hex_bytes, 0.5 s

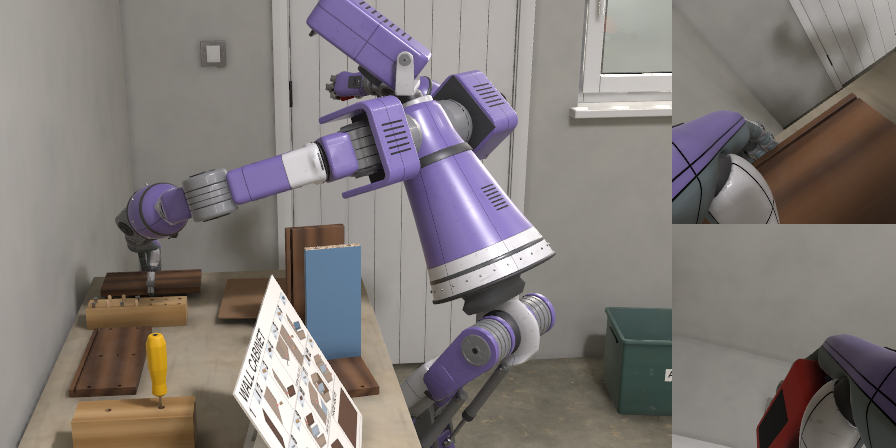R 24 400 2498, -7 34 94, -99 -16 -1, 33, tips 0 21 122, 24 65 125, 7 74 126, -14 66 121. L -439 769 2049, 0 100 3, 9 3 -100, 96, tips 15 19 120, 21 -112 120, 4 -111 124, -12 -111 119. Base. Camera 791, 0 29 96, 100 1 0

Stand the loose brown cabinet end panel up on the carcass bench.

800800800800800800CFB8008008008008008008008008008008008008357624B073D78A7EA000800800800800800800800800800800800800800800800
